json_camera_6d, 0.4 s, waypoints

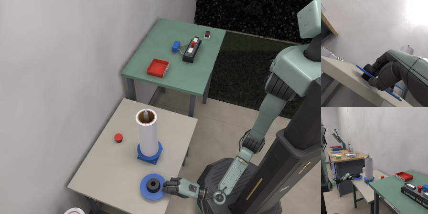R 36 435 1284, -80 18 57, -53 -65 -54, 17, tips 20 38 149, 30 74 150, 8 74 150, -13 49 80. Base. Camera 1300, -2 -64 -77
{"arm": {"position": [0.036, 0.435, 1.284], "rotation": [-0.273, 0.742, -0.612, -0.535, -0.646, -0.545], "gripper": 0.017, "thumb": [0.020, 0.038, 0.149], "index": [0.030, 0.074, 0.150], "middle": [0.008, 0.074, 0.150], "ring": [-0.013, 0.049, 0.080]}, "base": [0.000, 0.000, 0.000]}

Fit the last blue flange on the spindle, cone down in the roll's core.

{"arm": {"position": [0.019, 0.433, 1.289], "rotation": [-0.272, 0.742, -0.612, -0.536, -0.645, -0.545], "gripper": 0.017, "thumb": [0.020, 0.038, 0.149], "index": [0.031, 0.074, 0.151], "middle": [0.008, 0.075, 0.150], "ring": [-0.013, 0.049, 0.080]}, "base": [0.000, 0.000, 0.000]}
